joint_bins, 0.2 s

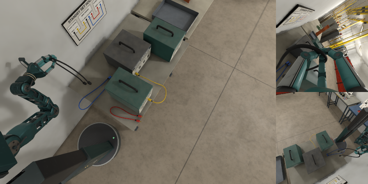R joints 40 30 141 0 -106 71, 401 -387 1381, 20 -97 -14, -83 -25 50, 0, tips 0 -6 154, 6 3 154, -5 3 155. Torso joints 838. Base. Camera -275 -501 2102, 23 -17 -96, -66 -75 -3

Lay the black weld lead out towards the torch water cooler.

128 128 127 128 129 128 90 128 128 128 128 128 128 128 128 128 128 112 128 135
